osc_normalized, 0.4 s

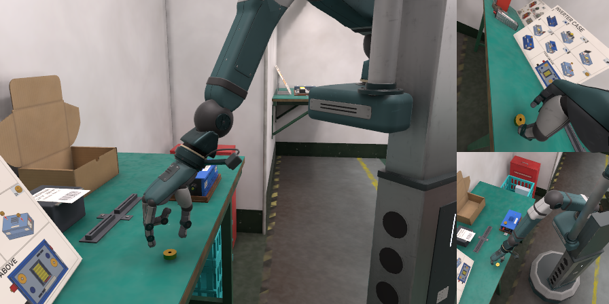R 40 620 50, 0 0 -100, -1 100 0, 28, tips 15 18 124, 14 78 127, 7 44 74. Base. Camera -556 841 376, 83 -50 -26, -52 -86 -1

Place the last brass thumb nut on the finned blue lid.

[-0.001, 0.001, -0.040, 0.000, 0.000, 0.000, 0.41, 0.000, 0.000, 0.000, 0.000, 0.000, 0.000, 0.000, 0.000, 0.000, 0.000, 0.000, 0.000]
